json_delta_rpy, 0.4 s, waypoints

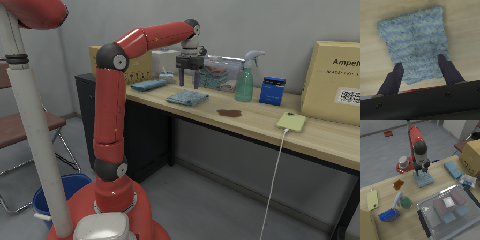R 279 -323 820, 1 -2 -100, -67 -74 0, 64. Camera -624 -144 1062, 90 -14 -41, -15 -99 2

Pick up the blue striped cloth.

{"arm": {"position": {"x": -4.4, "y": 2.7, "z": -3.5}, "rotation": {"roll": 1.0, "pitch": 0.7, "yaw": 0.4}}}
